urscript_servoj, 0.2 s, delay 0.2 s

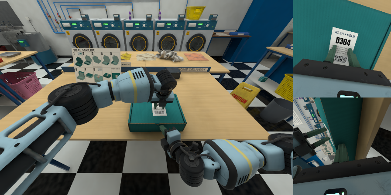R joints 85 40 -102 135 -17 -80 2, 453 -79 69, 88 28 -37, -36 -11 -93, 0. L joints 112 -4 -91 66 -106 84 -109, 575 -74 98, 24 1 -97, 2 -100 0, 36. Torso joints 419. Base. Head 0 42. Camera 190 0 514, 74 0 -67, 0 -100 0
servoj([1.4921, 0.6969, -1.7851, 2.3529, -0.2992, -1.3990, 0.0292]) # right
rq_move(255) # right
servoj([1.9507, -0.0632, -1.5828, 1.1471, -1.8532, 1.4624, -1.8993]) # left
rq_move(172) # left
set_torso([0.419])
set_base([0.000, 0.000, 0.0000])
set_head([-0.0014, 0.7336])

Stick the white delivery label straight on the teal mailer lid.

servoj([1.4946, 0.6971, -1.7830, 2.3498, -0.2964, -1.3957, 0.0293]) # right
servoj([1.9445, -0.0391, -1.5932, 1.2466, -1.8532, 1.4822, -1.8325]) # left
